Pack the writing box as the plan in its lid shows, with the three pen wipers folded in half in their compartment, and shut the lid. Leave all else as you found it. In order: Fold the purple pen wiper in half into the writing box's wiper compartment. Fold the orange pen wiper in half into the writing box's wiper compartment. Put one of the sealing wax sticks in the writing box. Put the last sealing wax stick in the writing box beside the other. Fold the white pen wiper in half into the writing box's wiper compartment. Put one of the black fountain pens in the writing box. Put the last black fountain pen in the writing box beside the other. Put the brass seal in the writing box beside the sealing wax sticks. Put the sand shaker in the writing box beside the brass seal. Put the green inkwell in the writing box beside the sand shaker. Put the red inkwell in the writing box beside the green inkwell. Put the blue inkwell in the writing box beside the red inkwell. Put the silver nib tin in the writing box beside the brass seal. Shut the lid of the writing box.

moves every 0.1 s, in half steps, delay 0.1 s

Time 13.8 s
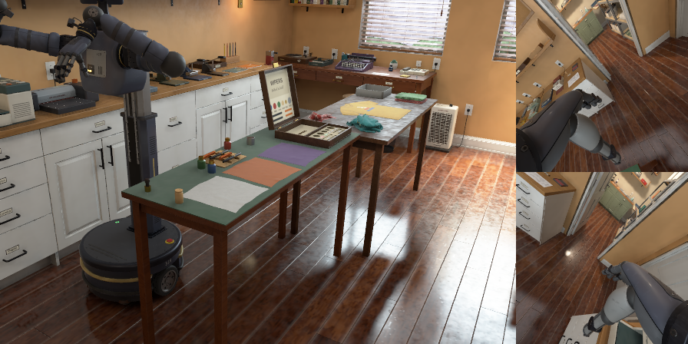C522 R234569691500600500449500414096t515488623i521606624m504606625r487607622l472604602e199551768 L337574645500600500551500586096t515512623i521394624m504394625r487393622l472396602e417566668

B574501500
B573500499
B571500498
B568500499
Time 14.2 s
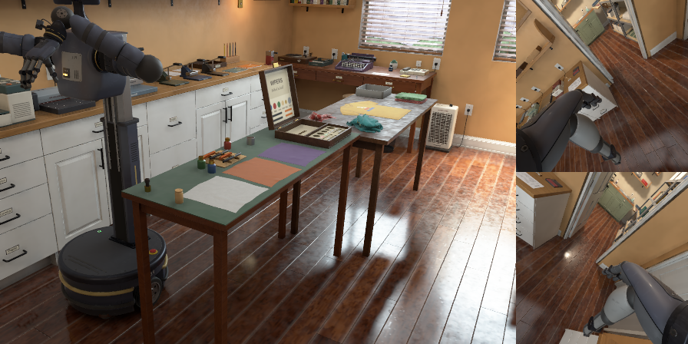C522 R218568663500600500449500414096t515488623i521606624m504606625r487607622l472604602e183551741 L321574618500600500551500586096t515512623i521394624m504394625r487393622l472396602e402565641

B566500500
B563500500
B560500501
B557500500
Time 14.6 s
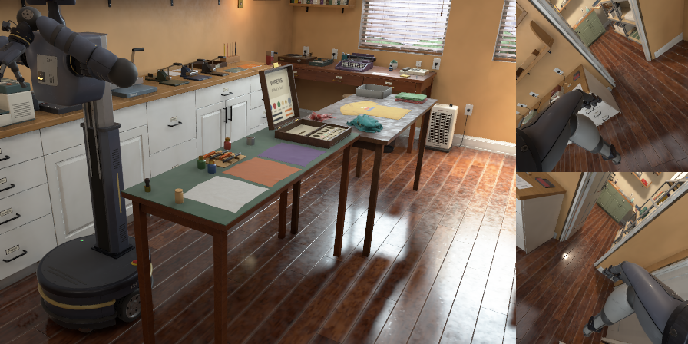C522 R203569640500600500449500414096t515488623i521606624m504606625r487607622l472604602e169551718 L307574594500600500551500586096t515512623i521394624m504394625r487393622l472396602e388565618

B553500500
B549500500
B544500500
B540500500
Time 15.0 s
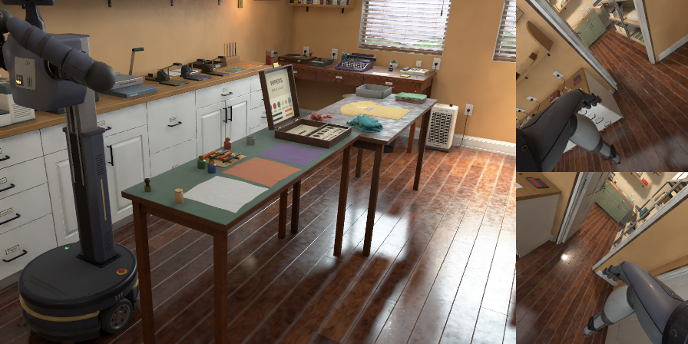C522 R192569620500600500449500414096t515488623i521606624m504606625r487607622l472604602e158551700 L295574575500600500551500586096t515512623i521394624m504394625r487393622l472396602e377565599

B535500500
B531500500
B525500500
B520500501
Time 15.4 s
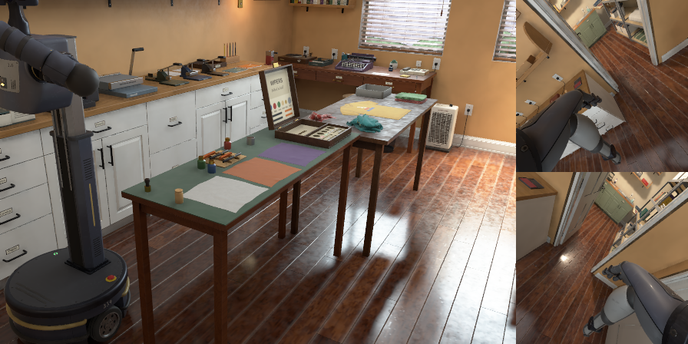C522 R185569608500600500449500414096t515488623i521606624m504606625r487607622l472604602e151551688 L288574562500600500551500586096t515512623i521394624m504394625r487393622l472396602e370565588

B515500501
B510500500
B505500500
B503500503
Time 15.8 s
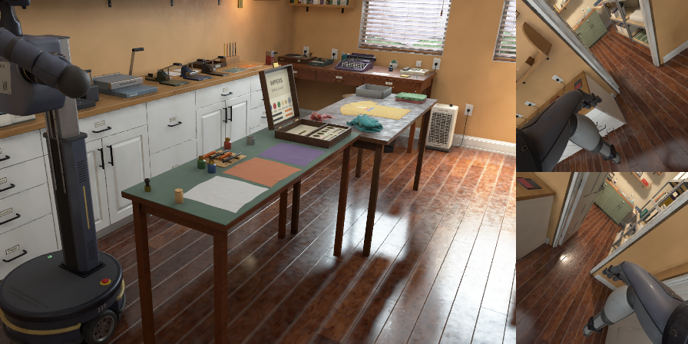C522 R182569603500600500449500414096t515488623i521606624m504606625r487607622l472604602e149551684 L285574558500600500551500586096t515512623i521394624m504394625r487393622l472396602e368565584

B505500509
B510500516
B516501523
R500502492 B521501530
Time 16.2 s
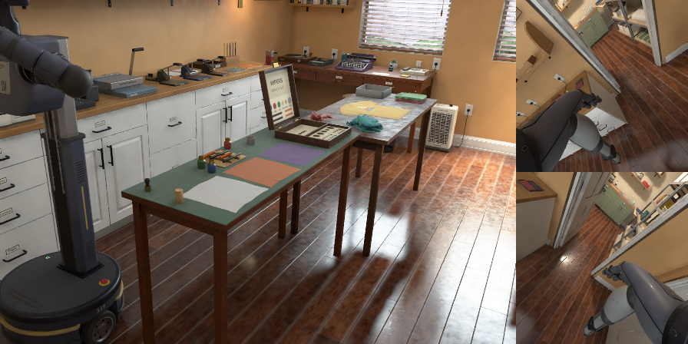C522 R184568598500600500452500412096t515488623i521606624m504606625r487607622l472604602e147551675 L288574556500600500548500588096t515512623i521394624m504394625r487393622l472396602e371565584

B526501536
B531501541
L502500501 B535502548
L503500499 B538502554
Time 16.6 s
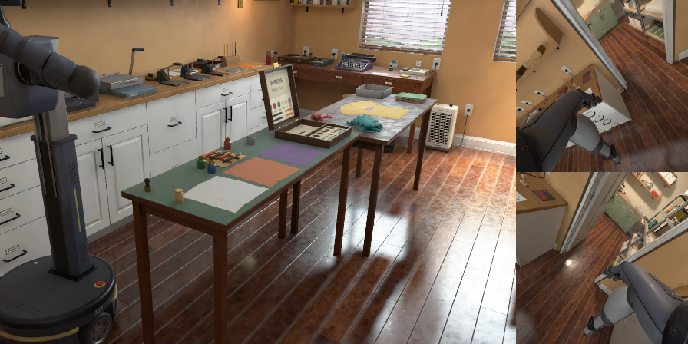C522 R190568576500600500462500407096t515488623i521606624m504606625r487607622l472604602e146551647 L299574547500600500538500593096t515512623i521394624m504394625r487393622l472396602e378565585

B542502559
R504500497 B546503563
B550503570
B552504573
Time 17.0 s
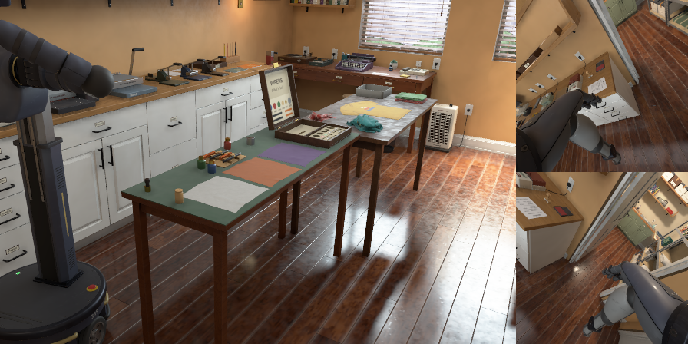C522 R206568545500600500480500402096t515488623i521606624m504606625r487607622l472604602e149551604 L318574536500600500520500598096t515512623i521394624m504394625r487393622l472396602e390565587

B555504576
R503500500 L504500501 B557504579
B558505581
B559505584
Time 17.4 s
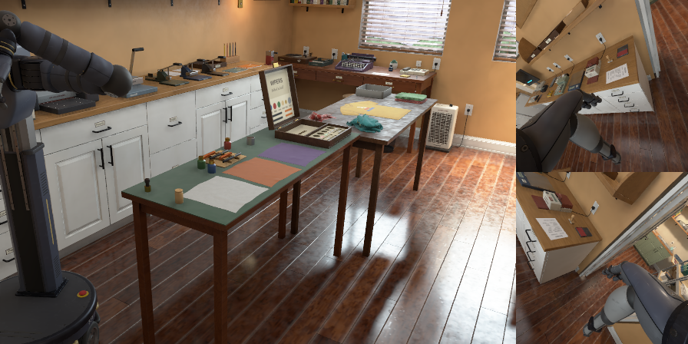C522 R233568509500600500503500400096t515488623i521606624m504606625r487607622l472604602e165551553 L345574526500600500497500600096t515512623i521394624m504394625r487393622l472396602e402565594

B561505584
B561505584
R503500501 B561505586
B561505584
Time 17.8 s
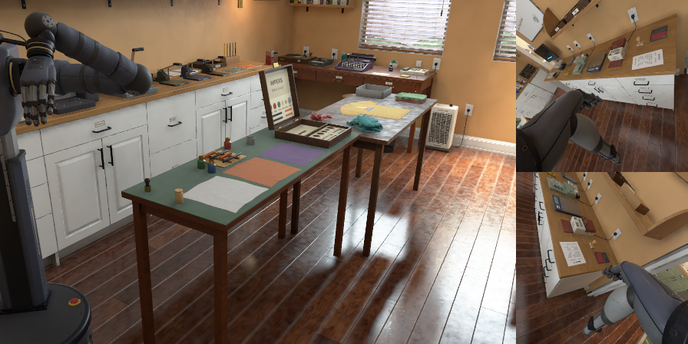C522 R272569479500600500528500404096t515488623i521606624m504606625r487607622l472604602e195551504 L375574524500600500472500596096t515512623i521394624m504394625r487393622l472396602e414565604

B560505583
B559505582
B557505580
B555505576
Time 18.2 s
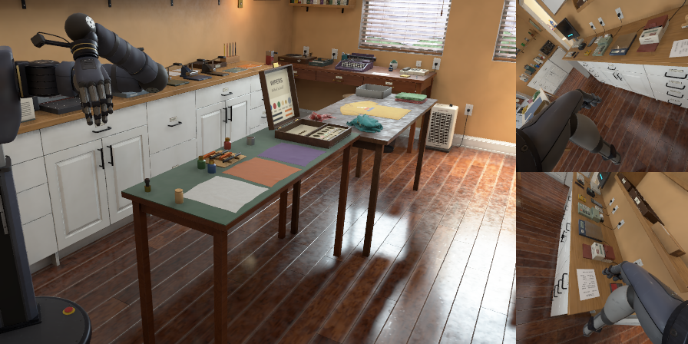C522 R316569459500600500551500414096t515488623i521606624m504606625r487607622l472604602e235551465 L405574528500600500449500586096t515512623i521394624m504394625r487393622l472396602e423565615

B552505573
B550504568
B547504563
B543503558
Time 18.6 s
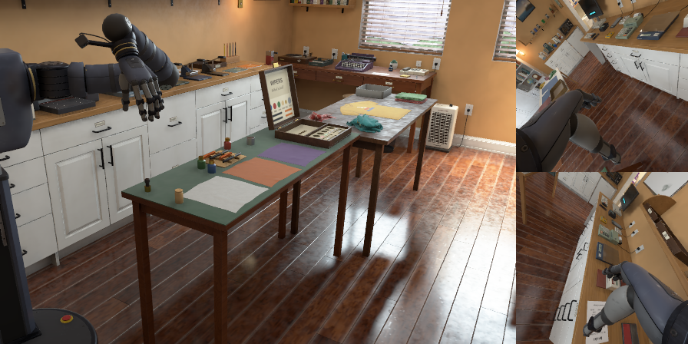C522 R358569452500600500568500427096t515488623i521606624m504606625r487607622l472604602e276551441 L430574539500600500431500573096t515512623i521394624m504394625r487393622l472396602e428565627

L498500500 B539503553
R496498502 B535503546
B531502540
B526502532
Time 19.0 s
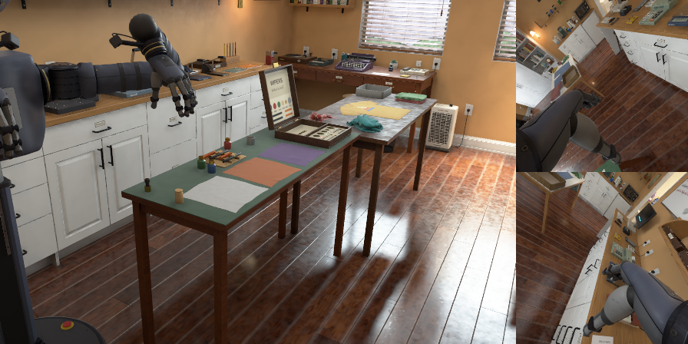C522 R390569453500600500580500440096t515488623i521606624m504606625r487607622l472604602e309551429 L446574551500600500420500560096t515512623i521394624m504394625r487393622l472396602e430566637

B522502526
L496498499 B517501520
R496498499 B512501512
L497498497 B507501507
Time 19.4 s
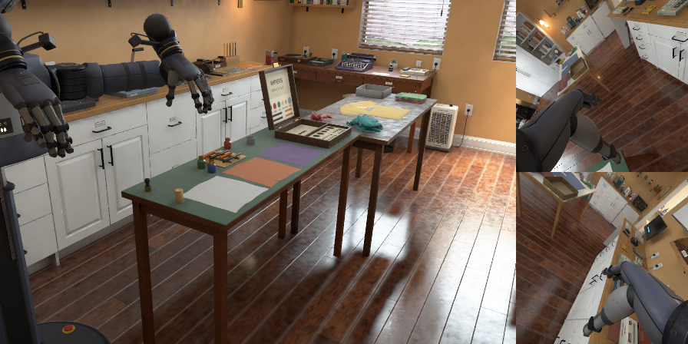C522 R406569455500600500584500446096t515488623i521606624m504606625r487607622l472604602e324551424 L454574557500600500416500554096t515512623i521394624m504394625r487393622l472396602e431566640

R494498499
hold
hold
hold
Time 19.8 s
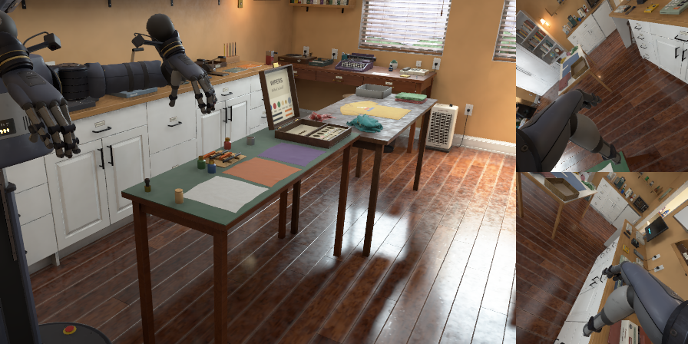C522 R406568454500600500584500446096t515488623i521606624m504606625r487607622l472604602e325551424 L455574556500600500415500553096t515512623i521394624m504394625r487393622l472396602e431566640

hold
hold
L500500500
hold
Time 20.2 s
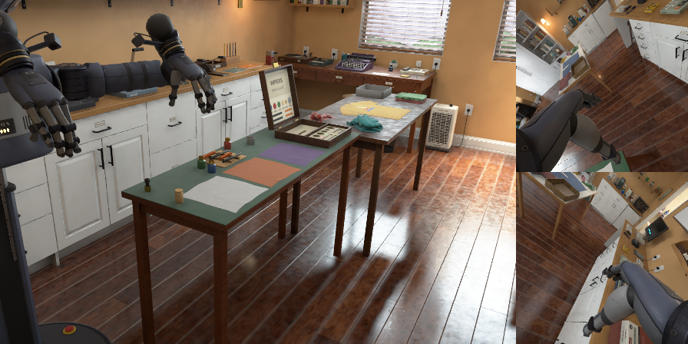C522 R407568455500600500585500447096t515488623i521606624m504606625r487607622l472604602e325551424 L455574557500600500415500553096t515512623i521394624m504394625r487393622l472396602e431566640

hold
hold
B500500500 E499500
E488504
E462511
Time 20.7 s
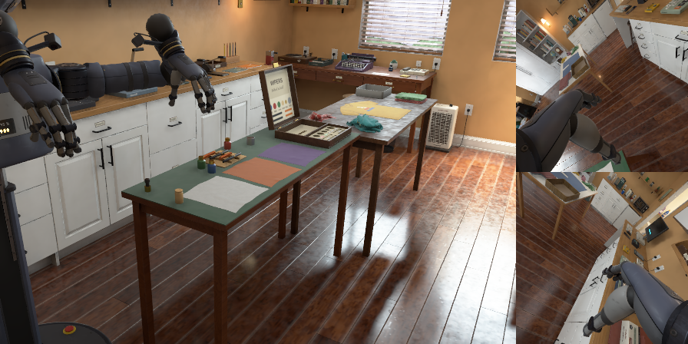C522 R407568455500600500585500447096t515488623i521606624m504606625r487607622l472604602e325551424 L455574557500600500415500553096t515512623i521394624m504394625r487393622l472396602e431566640

E428521
E396530
E377535
E375536
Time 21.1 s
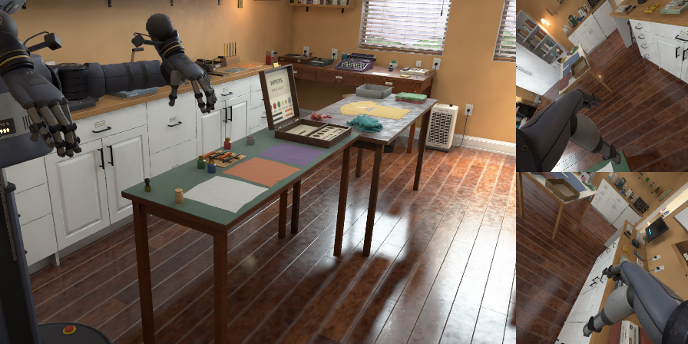C522 R407568455500600500585500447096t515488623i521606624m504606625r487607622l472604602e325551424 L455574557500600500415500553096t515512623i521394624m504394625r487393622l472396602e431566640

E391532
E423523
hold
hold
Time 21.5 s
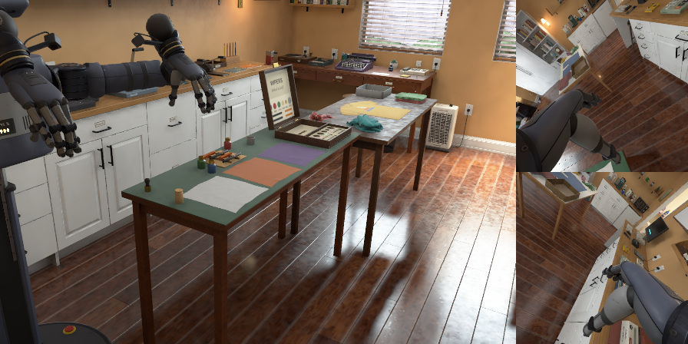C522 R407568455500600500585500447096t515488623i521606624m504606625r487607622l472604602e325551424 L455574557500600500415500553096t515512623i521394624m504394625r487393622l472396602e431566640

hold
hold
hold
hold
hold
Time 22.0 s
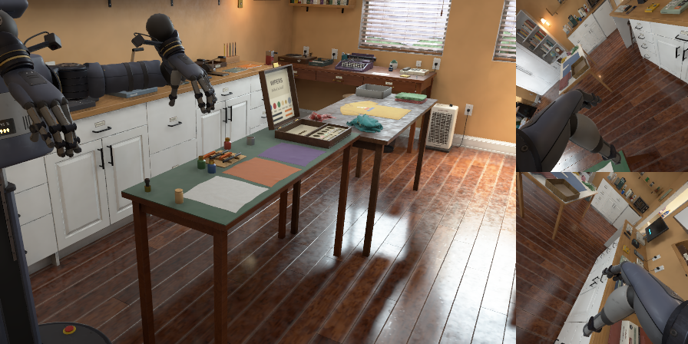C522 R407568455500600500585500447096t515488623i521606624m504606625r487607622l472604602e325551424 L455574557500600500415500553096t515512623i521394624m504394625r487393622l472396602e431566640

B502500500
B507500500
B514500499
B522500497
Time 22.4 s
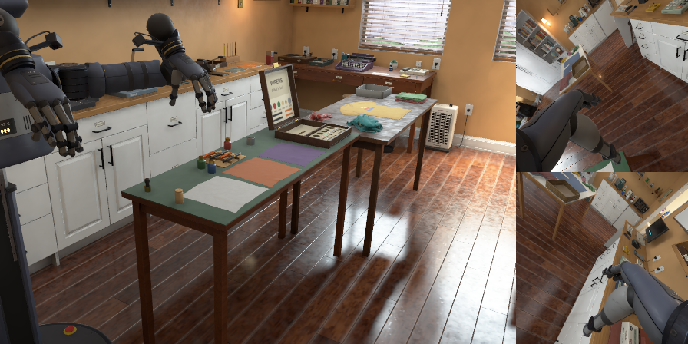C522 R409568455500600500585500447096t515488623i521606624m504606625r487607622l472604602e329551423 L457574557500600500415500552096t515512623i521394624m504394625r487393622l472396602e433566640

B530500495
B537499494
B543499494
B549499495
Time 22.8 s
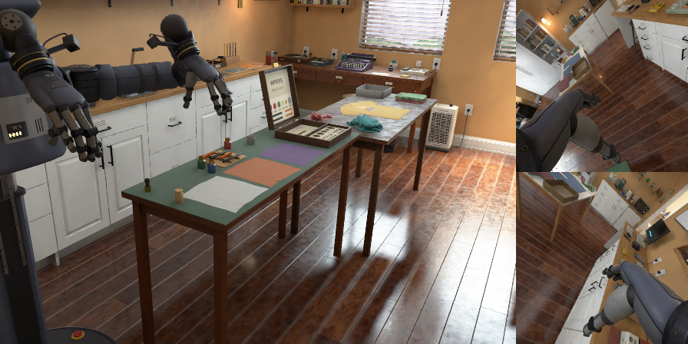C522 R422568446500600500585500447096t515488623i521606624m504606625r487607622l472604602e341551415 L470574548500600500415500553096t515512623i521394624m504394625r487393622l472396602e446566631

B555499496
B561499497
B565499498
B568499498
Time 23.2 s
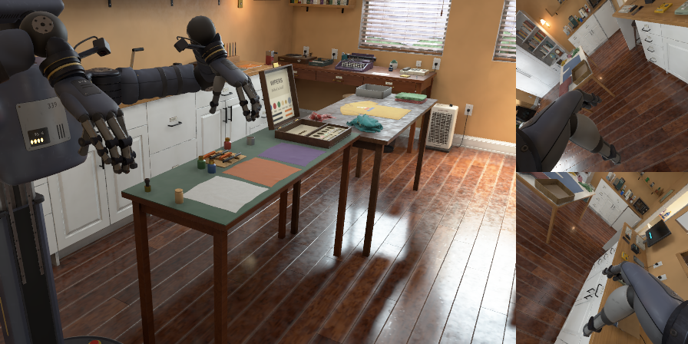C522 R443568432500600500585500447096t515488623i521606624m504606625r487607622l472604602e362551401 L491574534500600500415500553096t515512623i521394624m504394625r487393622l472396602e468566618

B570499498
B572499499
B573499500
B574499501
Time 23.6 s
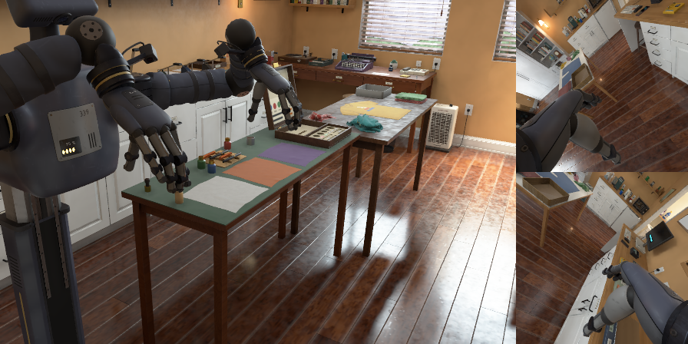C522 R468568415500600500584500446096t515488623i521606624m504606625r487607622l472604602e387551385 L517574517500600500416500554096t515512623i521394624m504394625r487393622l472396602e494566600

B573499501
B572499501
B569500501
B566500502
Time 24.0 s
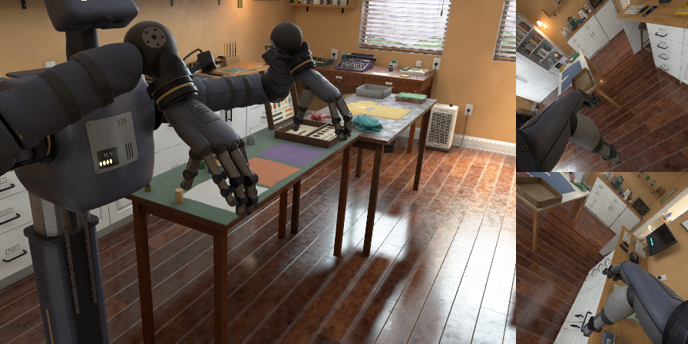C522 R494569399500600500584500446096t515488623i521606624m504606625r487607622l472604602e412551368 L543574500500600500416500554096t515512623i521394624m504394625r487393622l472396602e520566584

B562500501
B558500499
B552500500
B546500500
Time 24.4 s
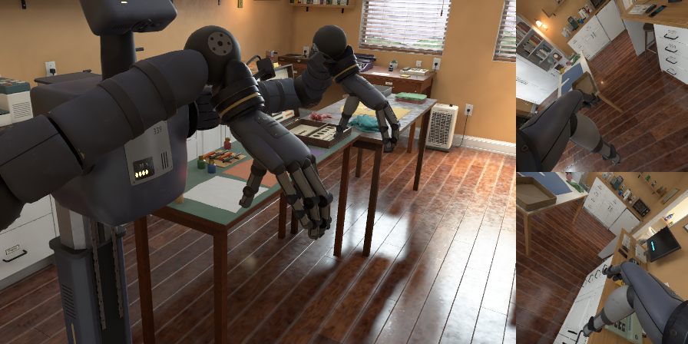C522 R516569385500600500584500446096t515488623i521606624m504606625r487607622l472604602e433551355 L564574487500600500416500554096t515512623i521394624m504394625r487393622l472396602e541566570

B540500500
B533500499
B526500500
B518500500
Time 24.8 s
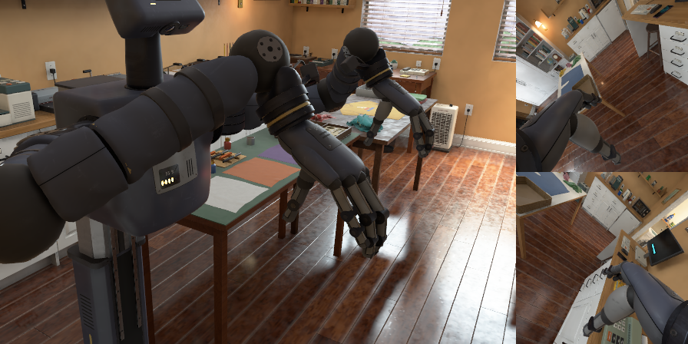C522 R528569377500600500584500446096t515488623i521606624m504606625r487607622l472604602e446551347 L577574479500600500416500554096t515512623i521394624m504394625r487393622l472396602e553566563

B510500500
B504500501
B504500505
B507500511
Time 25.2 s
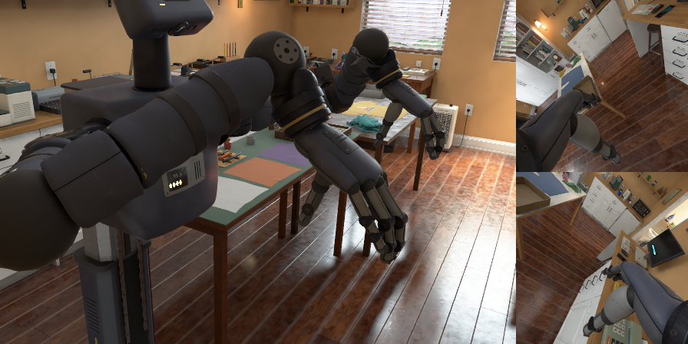C522 R530568376500600500584500447096t515488623i521606624m504606625r487607622l472604602e449551345 L579574478500600500415500553096t515512623i521394624m504394625r487393622l472396602e555566561

B512500519
B518500526
B523500533
R505502501 L503502501 B527501539
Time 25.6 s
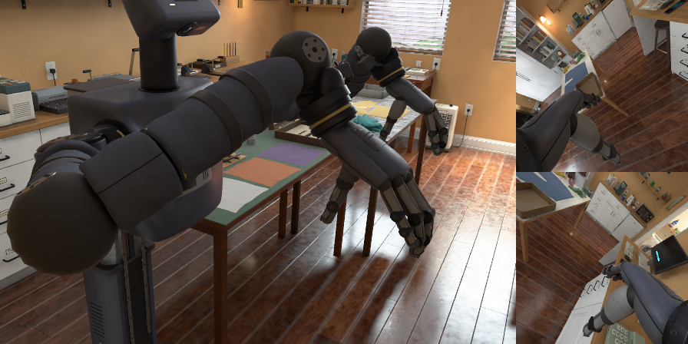C522 R544568379500600500588500452096t515488623i521606624m504606625r487607622l472604602e464551343 L585574484500600500412500547096t515512623i521394624m504394625r487393622l472396602e556566566

B530501546
L500500504 B534501551
B538502556
B543502562
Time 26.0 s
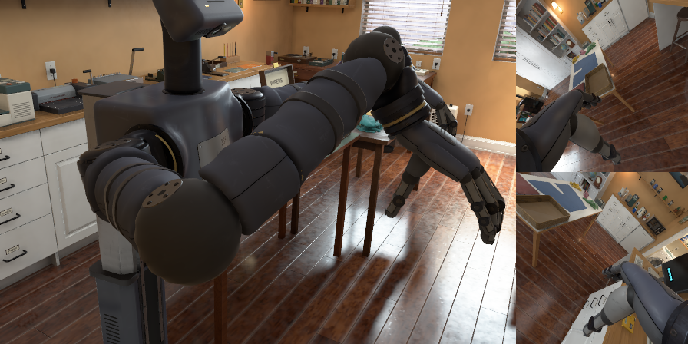C522 R570568389500600500594500466096t515488623i521606624m504606625r487607622l472604602e497551341 L595574499500600500406500534096t515512623i521394624m504394625r487393622l472396602e554566575

B546503566
B548503571
B551503575
R499498504 L499500504 B554504577
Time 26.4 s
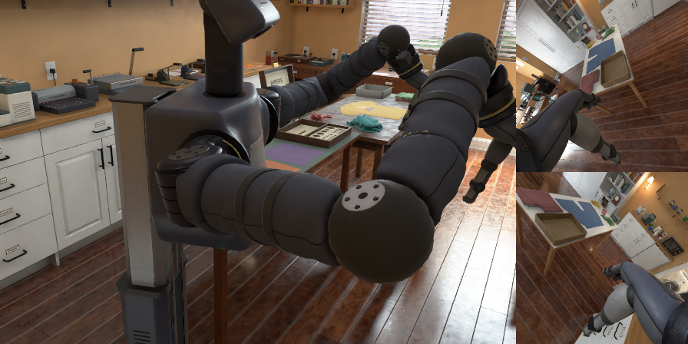C522 R604569408500600500599500486096t515488623i521606624m504606625r487607622l472604602e542551347 L606574521500600500401500514096t515512623i521394624m504394625r487393622l472396602e550566587

B555504581
R502500504 B557504582
B558505583
B559505586
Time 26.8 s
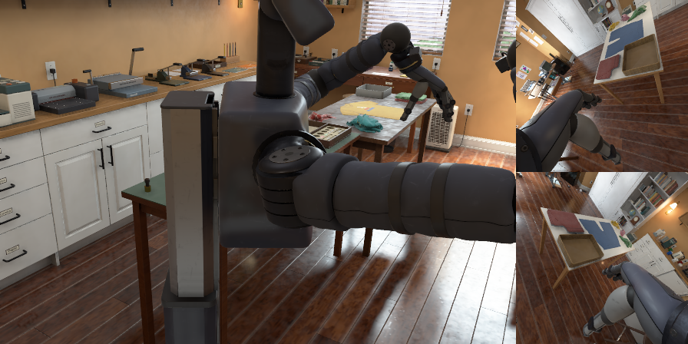C522 R639568440500600500599500511096t515488623i521606624m504606625r487607622l472604602e594551365 L613574550500600500401500489096t515512623i521394624m504394625r487393622l472396602e542566600

L498500504 B559505586
B559505584
B559505585
B558505583
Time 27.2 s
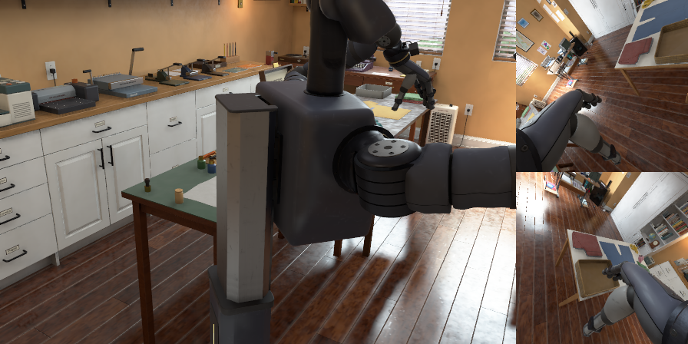C522 R665569481500600500593500536096t515488623i521606624m504606625r487607622l472604602e641551398 L612574581500600500407500464096t515512623i521394624m504394625r487393622l472396602e531566612

B557505582
B556505580
B554504576
B551504572
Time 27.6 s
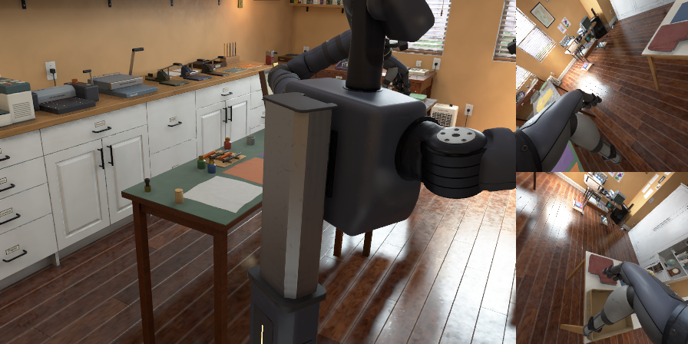C522 R680569525500600500582500557096t515488623i521606624m504606625r487607622l472604602e676551438 L604574609500600500418500443096t515512623i521394624m504394625r487393622l472396602e518566619

B549504570
L498498499 B546504566
B542503560
R499498499 B539503554
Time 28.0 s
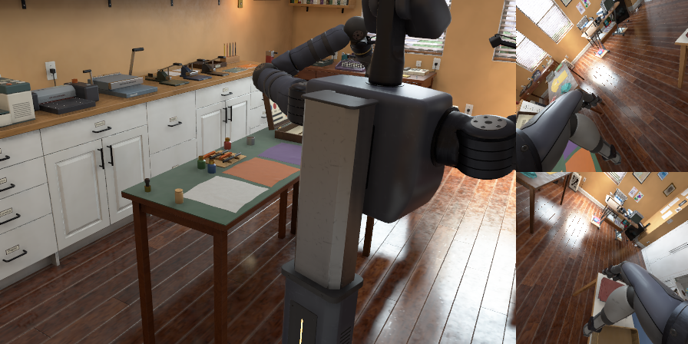C522 R683569564500600500569500572096t515488623i521606624m504606625r487607622l472604602e697551477 L593574631500600500431500428096t515512623i521394624m504394625r487393622l472396602e506566623

R499498496 B535503550
B531502544
B527502536
L499498496 B523502530
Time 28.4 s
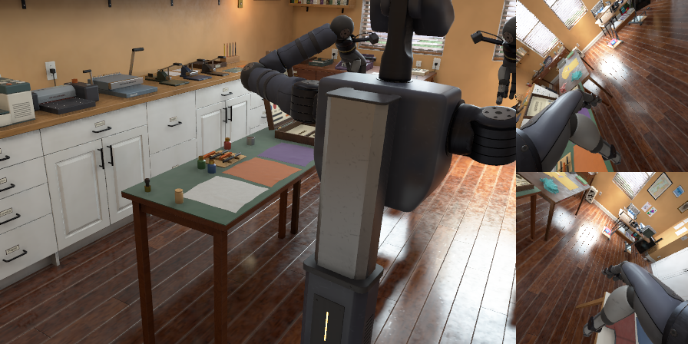C522 R681569590500600500558500581096t515488623i521606624m504606625r487607622l472604602e707551506 L582574644500600500442500419096t515512623i521394624m504394625r487393622l472396602e498566624

B518501525
L501498497 B513501517
R501498494 L502498496 B508501511
B504501506
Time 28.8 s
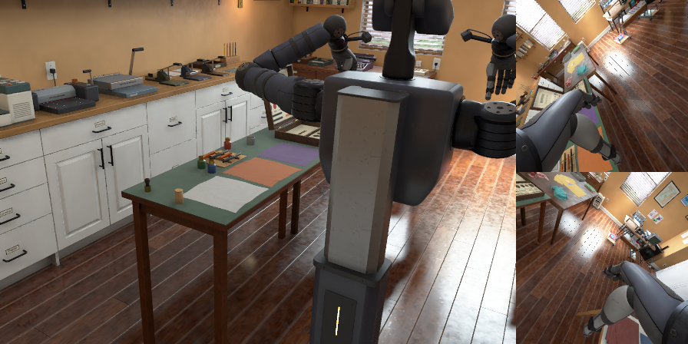C522 R680569601500600500554500584096t515488623i521606624m504606625r487607622l472604602e711551519 L578574649500600500447500415096t515512623i521394624m504394625r487393622l472396602e495566625

B504501503
B509501502
B518501501
B526501498
